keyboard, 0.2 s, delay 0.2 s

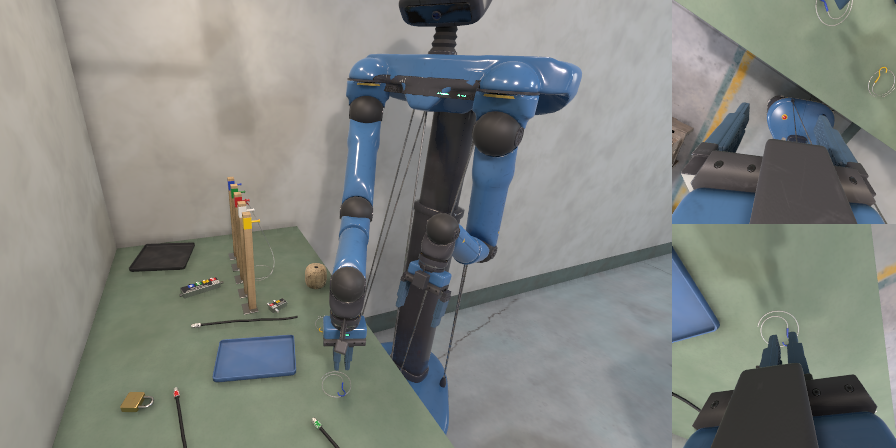R 46 636 599, 0 100 0, 100 0 7, 14. L 236 551 694, -15 98 -16, -71 0 71, 94. Base. Camera 700, 2 42 91, 100 -5 0

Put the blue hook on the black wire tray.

R> d2 f11
